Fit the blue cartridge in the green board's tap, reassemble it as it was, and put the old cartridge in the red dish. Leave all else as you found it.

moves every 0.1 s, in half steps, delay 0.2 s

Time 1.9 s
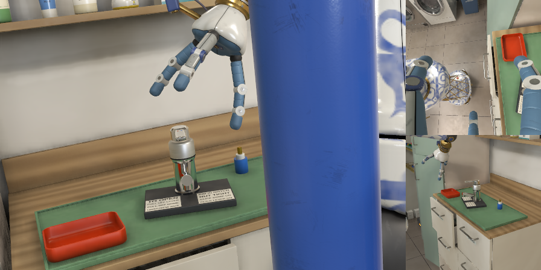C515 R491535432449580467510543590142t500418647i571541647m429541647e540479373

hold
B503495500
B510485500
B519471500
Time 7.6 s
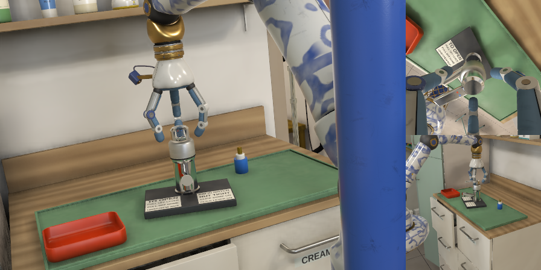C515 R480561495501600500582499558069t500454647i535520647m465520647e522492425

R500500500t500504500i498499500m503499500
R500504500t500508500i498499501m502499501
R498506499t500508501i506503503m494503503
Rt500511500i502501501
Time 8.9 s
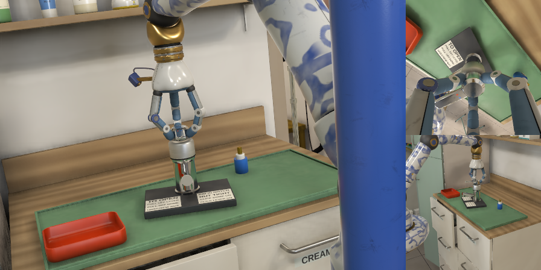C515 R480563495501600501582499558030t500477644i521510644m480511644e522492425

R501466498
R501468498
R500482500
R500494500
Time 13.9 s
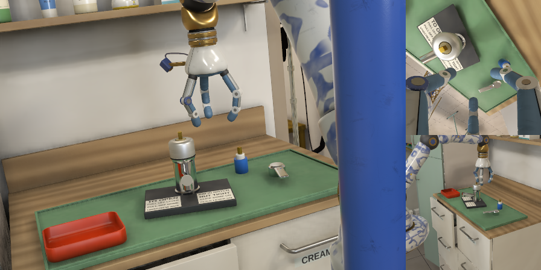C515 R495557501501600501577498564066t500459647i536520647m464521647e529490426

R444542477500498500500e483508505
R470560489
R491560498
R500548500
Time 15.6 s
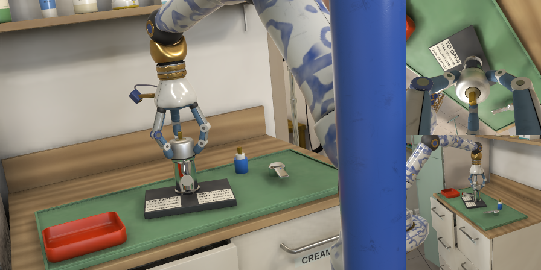C515 R480571495501600501576499565048t500467646i527516646m472516646e522493427

R501488498
R501478498
R500472500
R500474500
R500482500
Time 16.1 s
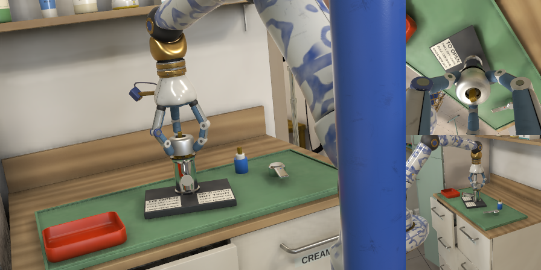C515 R480569495501600501576499565046t500469645i527515646m473516645e522492426

hold
hold
hold
R500474500
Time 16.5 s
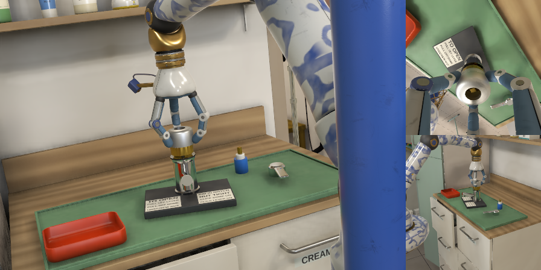C515 R480566495501600501576499565046t500469645i527515646m473516645e522492426

R496452499
R472446490500504500500
R446458481498512499500
R419486473498518499500
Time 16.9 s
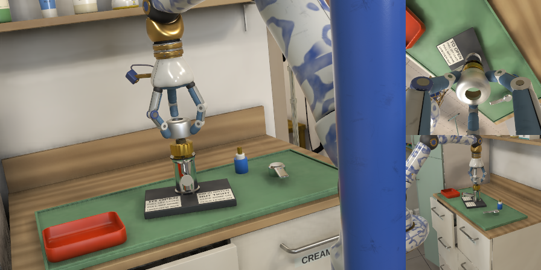C515 R479559495501600501576499564046t500469645i527515646m473516645e522492425

R406516470500520500500
R402542469500522500500
R408558471499522502500
R421574474499520502500
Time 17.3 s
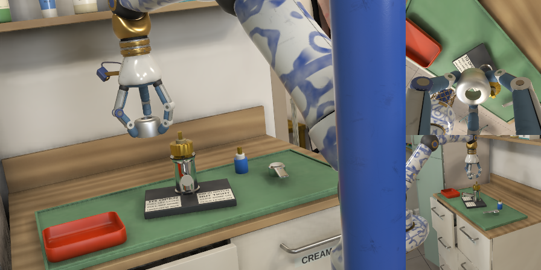C515 R462558489501600501584499554046t500469645i527515646m473516645e514495425

R434584477502518501500
R450596482502516501500
R463600488502514501500
R479592494500510500500
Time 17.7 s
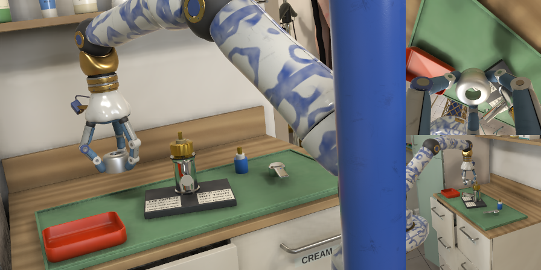C515 R446575484501600500591499541046t500469645i527515646m473516645e503502426

R488576496502506501500
R496554499
R500536500t500525489i469483482m530482483
R502520501t500509497i488494496m511493496
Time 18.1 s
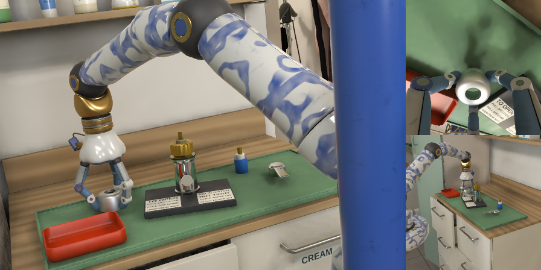C515 R441593483501600501594499535046t500469645i527515646m473516645e498508428

Rt500499500i500500501m500500501
Rt500499500i501500500m499501500
Rt500499500i501501500m499501500
Rt500498500i502501500m499501500
Rm499501500
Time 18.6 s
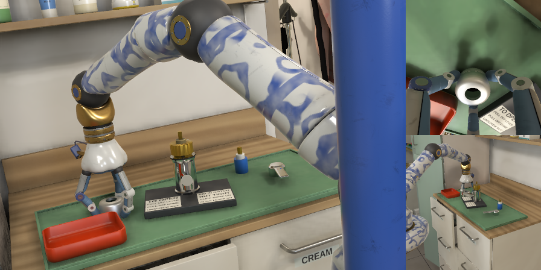C515 R441596483501600501594499535050t500467646i528516646m471517646e497509429

hold
Ri502501500
Rm498501500
hold
Ri502501501
hold
R500498500t500497500i506503501m496503501
R500480500t500495500i508504501m494504501
R502454501498504499500t500498501m497502501e511488499
R504426501500522500500i502501501e514480493
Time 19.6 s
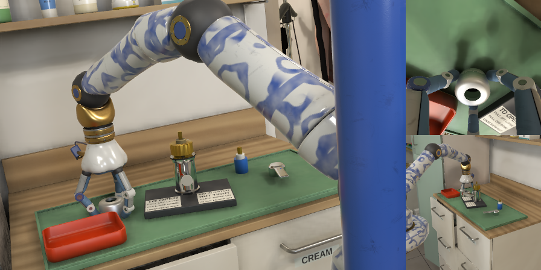C515 R441596483501600501594499535054t500464646i529517646m469518645e497509429

R510410503500544500500t500501501i499500500m501499500
R522402505500564500500i498499500m501499500
R535404511500574500500i498499500
R553412517500580500500t500499500
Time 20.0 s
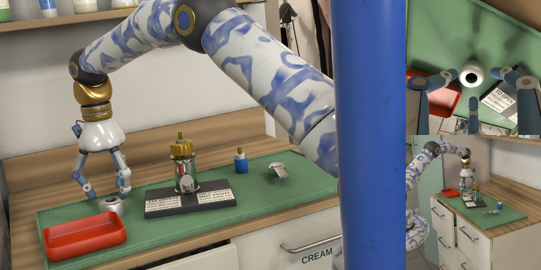C515 R442583483501600501598499520063t500462646i535520647m466520646e500506427

R565422522498582499500
R578436525498580499500
R585450528500578500500
R588464528500570500500
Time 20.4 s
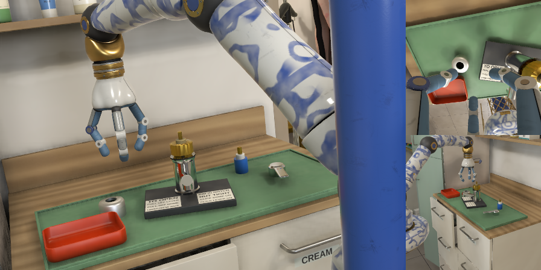C515 R452564486501600501593500464061t500461647i534519647m467519646e504499423

R585476528498562499500
R577500526498552499500e500490484
R565528522500542500500e475498477
R541546513501528498500e473504483
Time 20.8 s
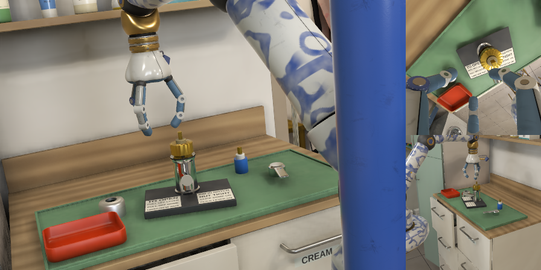C515 R471556492500600501562500422061t500461647i533519647m467519646e512493421

R519554505
R504550501
R500540500
R500524500
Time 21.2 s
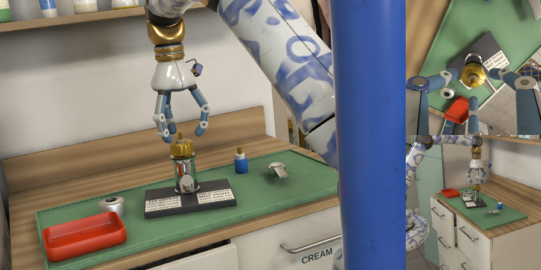C515 R480564495500600500544500410061t500461647i533519647m467519646e508493418

hold
hold
hold
hold
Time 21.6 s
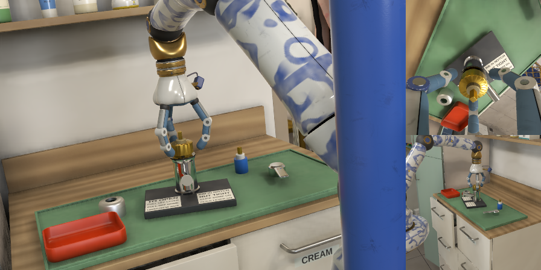C515 R480569495501600501545500410061t500461647i533519647m467519646e507494419

R500500500t500504500i496498500m503498500
Rt500508500i493496500m506496500
Rt500512500i489494500m510494500
R500500500t500505500i496498500m504498500
Rt500509497i488493495m512494496
Rt500521491i474485486m526485487
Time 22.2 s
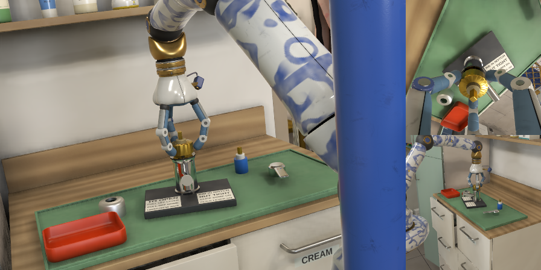C515 R480570495501600501545500411046t500469647i526515647m473516646e507494419

Rt500532483i462478473m538478474
R500500500500498500500t500533482i461478472m539477472
R500502500500486500500
R500504500500472500500t500531483m538477473
R500504500500460500500
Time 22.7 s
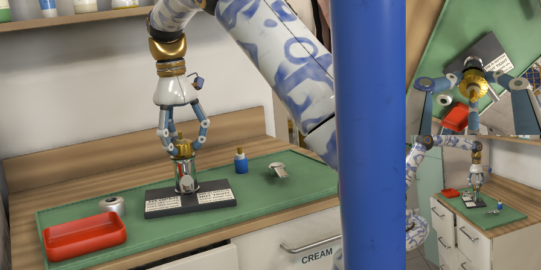C515 R480570495501600501545500411041t500472646i524514646m475515645e507494419

R498504499500452500500
R498504499500442500500
R501504498500440500500
R501504498500460500500
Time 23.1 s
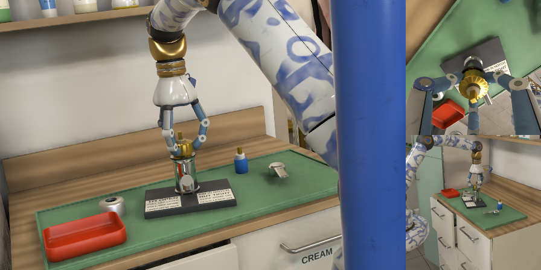C515 R480570495501600501567500425041t500472645i524514645m475515645e508494420

hold
hold
hold
R501504498500476500500t500529485i465479476m536478476
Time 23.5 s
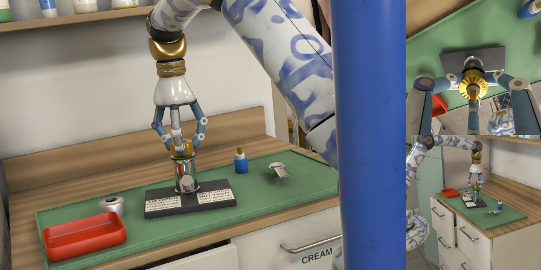C515 R480570495501600501585500447041t500472645i524514645m475515645e509493420

R501504498500450500500t500528487i467480478m534479478
R501504498500420500500t500527487i468480479m533480479
R501504498500398500500t500526488i468481480m532480480
R501504498500388500500i469482481
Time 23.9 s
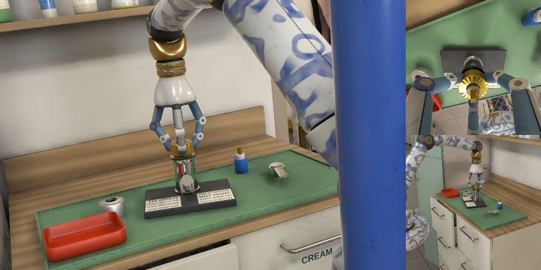C515 R480570495501600501593500462041t500472645i524514645m475515645e510493420

R501504498500384500500t500525488m531480481
R501504498500384500500m531481481
R501504498500384500500i470482482
R501504498500386500500
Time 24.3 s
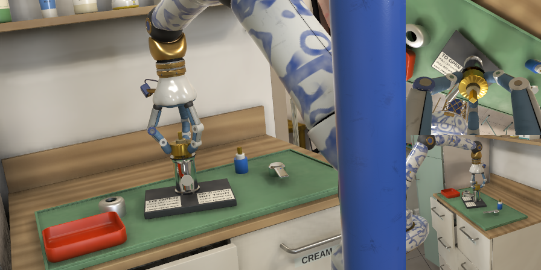C515 R480570495501600501593499538041t500471645i524514645m475515645e514492422

R503504500500384500500
R503504500500384500500
R503504500500384500500i469482481m530480481
R502504501498384499500
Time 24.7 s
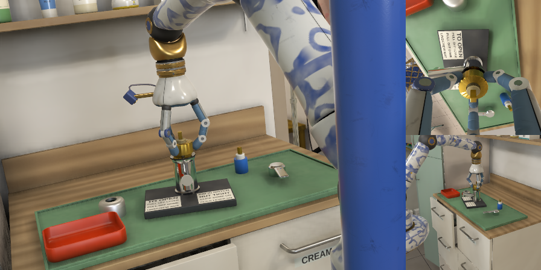C515 R480570495500600501534499594041t500471645i525513645m475515645e518492424

R502504501498384499500
R503504500500386500500
R503504500500386500500
R502504501500386500500
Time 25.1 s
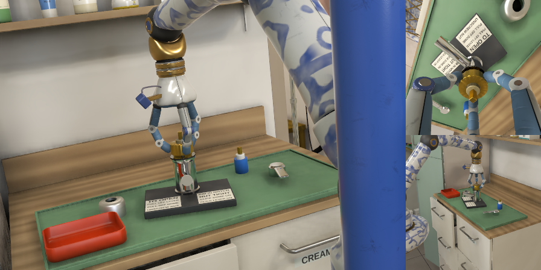C515 R480570495501600501453500588041t500471645i524513645m475514645e521492426

R502504501500384500500
R502504501500384500500
R502504501500384500500t500526487i468482480m531480480
R502504501500384500500
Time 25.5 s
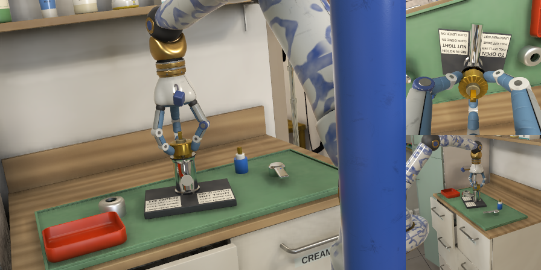C515 R480570495500600501403500525041t500471645i524514645m475514645e524493428

R502504501500384500500
R502504501500384500500
R500504500500384500500t500527488i468481480m532479479
R500504500500386500500
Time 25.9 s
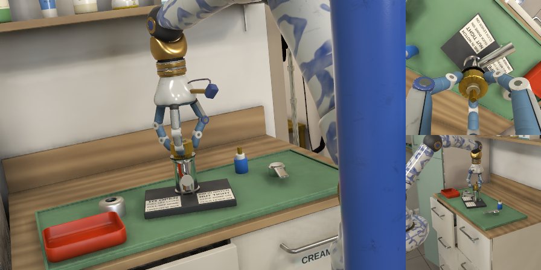C515 R480570495500600501416501445041t500472645i524514645m475514645e528493430

R500504500500384500500e523512519
R500504500500384500500
R500504500500388500500
R500504500500412500500
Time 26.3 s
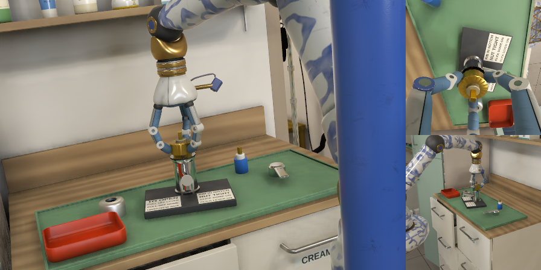C515 R480570495500600501484501401041t500471645i524514645m474514645e532495433

R500504500500438500500t500521491i476485487m525484486
R500504500500464500500t500507498i491495497m509494497
R500504500500484500500t500499500i500500501m500500501
R500500500t500499500i501501500m499500500
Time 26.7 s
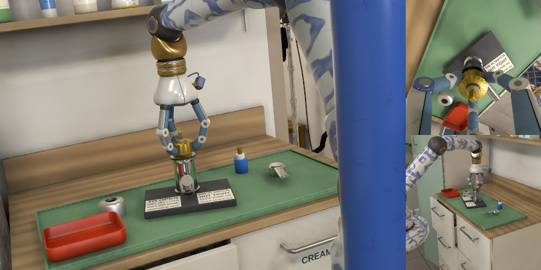C515 R480570495500600501547501412041t500471646i524514645m474514645e535497436

R500496497498508499500t500499500i501501500m499501500
R500496497500532500500t500498500i502501500m499501500
R500498500500556500500t500495500i506503500m496503500
R500498500500582500500t500494500i507504500
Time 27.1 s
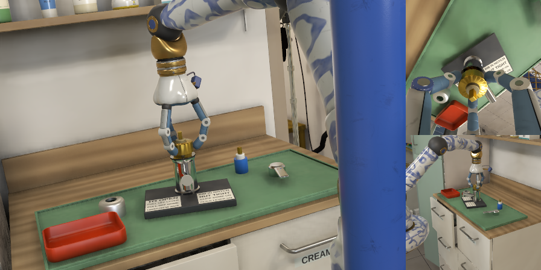C515 R480569495500600501551500414046t500468646i526515646m472515646e535497436

R500500500500602500500m496503500
R500500500500612500500
R500500500500614500500
R500500500500614500500
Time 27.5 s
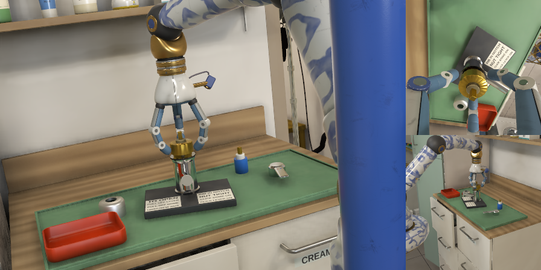C515 R480569495500600501498501400057t500463646i532518646m469518646e533495433

R498498499500616500500
R498498499500614500500
R500500500500614500500
R502500501500616500500
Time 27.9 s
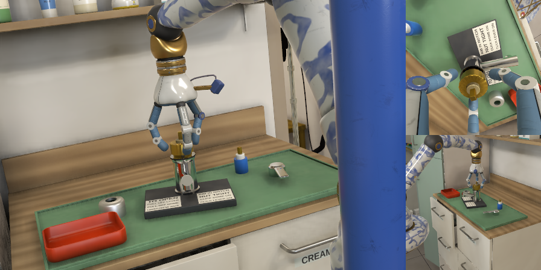C515 R480569495500600501424501435060t500462646i533519646m467519646e529494430

R502500501500616500500
R500500500499614502500
R498500499499614502500
R500500500498614499500
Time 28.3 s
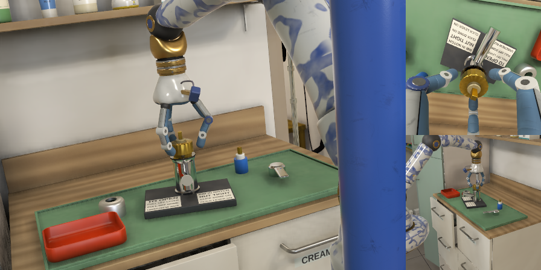C515 R480569495500600501401500513060t500462646i533519646m467519646e525493428

R500500500498614499500
R500500500500614500500
R500500500500614500500
R500500500500614500500
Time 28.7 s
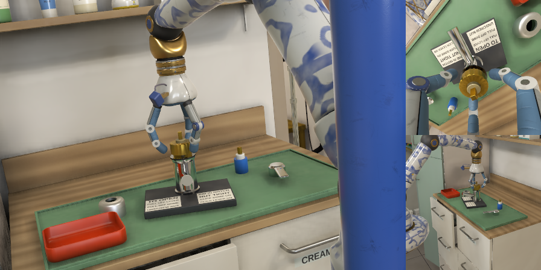C515 R480569495501600500443500582060t500462646i533519646m467519646e521492426

R500500500500616500500
R500498500500616500500
R500498500500614500500
R500500500500614500500
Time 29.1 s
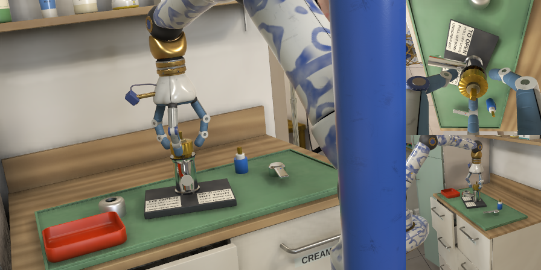C515 R480569495500600501523499597060t500462646i533519646m467519646e518492424

R501500498500614500500
R500500500500614500500
R500500500500614500500
R500500500500614500500
